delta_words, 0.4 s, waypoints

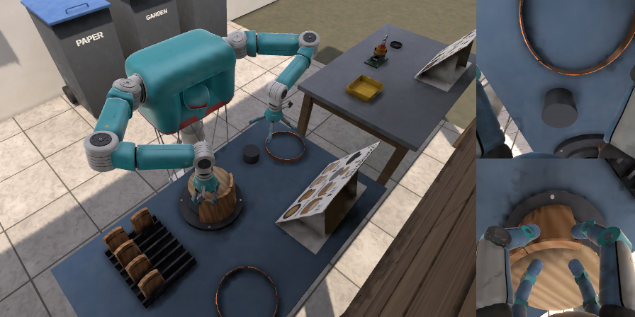R -106 896 581, -2 100 -6, -67 3 74, 50, tips 0 -32 123, 32 0 123, 0 32 123, -32 0 123. L 166 942 987, 1 100 -1, 98 -1 -22, 126, tips 0 105 99, 104 0 100, 0 -104 100, -104 0 100. Base. Camera 1067, 1 76 65, 100 -1 0

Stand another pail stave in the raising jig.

R left 57 up 27 near 13 tipaway 1 cw 36 tipright 1 close 1t500500500i500500500m500500500r499500500 L right 0t500500500i501500499m500498498r498500498 B500500500
